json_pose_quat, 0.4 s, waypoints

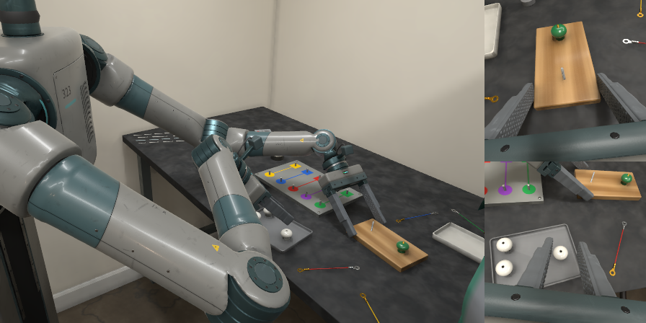R 568 31 88, 67 19 -71, 27 -96 0, 39. L 807 60 20, 33 -70 -64, -91 -42 0, 99. Base. Camera 376 -761 617, 10 90 -43, 99 -10 3
{"right": {"position": [0.568, 0.031, 0.088], "rotation": [0.053, -0.917, -0.126, -0.374], "gripper": 0.039}, "left": {"position": [0.807, 0.060, 0.020], "rotation": [0.229, 0.762, -0.487, 0.359], "gripper": 0.099}, "base": [0.000, 0.000, 0.000]}

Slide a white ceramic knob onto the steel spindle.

{"right": {"position": [0.559, 0.033, 0.079], "rotation": [0.053, -0.919, -0.126, -0.371]}, "left": {"position": [0.807, 0.061, 0.020], "rotation": [0.229, 0.761, -0.492, 0.357], "gripper": 0.124}}
